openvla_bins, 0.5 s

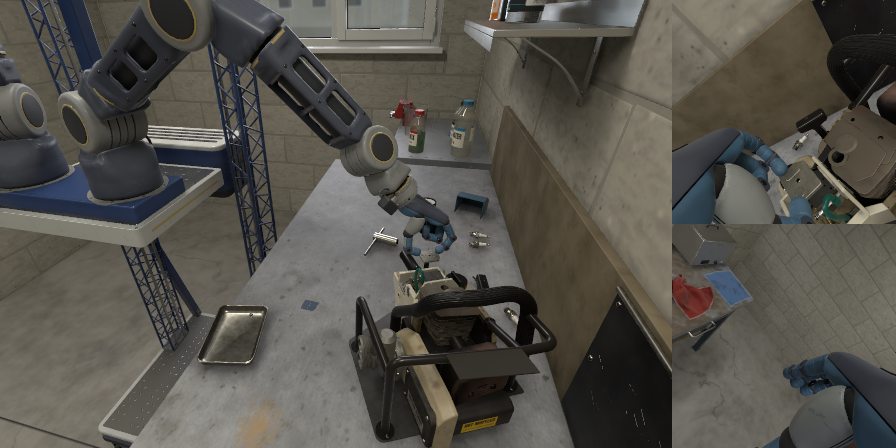R -576 -180 345, 2 86 52, -25 50 -83, 81, tips 13 -10 103, 18 89 104, 3 90 105, -11 90 102. L 167 54 635, 4 93 36, -99 8 -10, 16, tips 15 -18 91, 15 -57 92, 5 -37 53, -8 -36 47. Camera 566, -2 -86 -51

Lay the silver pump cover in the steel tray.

128 128 128 128 128 128 255 128 128 128 128 128 128 128 128 128 128 128 128 57 129 122 127 85 102 4 128 128 128 128 128 128 128 128 128 128 128 128
